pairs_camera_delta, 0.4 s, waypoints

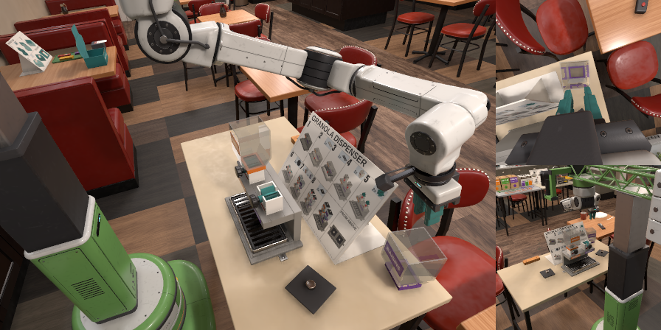R 385 105 623, 31 71 63, 21 59 -78, 24. Base. Camera 1549, -9 -77 -63

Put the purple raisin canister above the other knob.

position x=+36 y=+101 z=+42 rotation rx=+3.2 ry=+11.5 rz=-5.6 | base forward=+0 left=+0 turn_left=+0.0
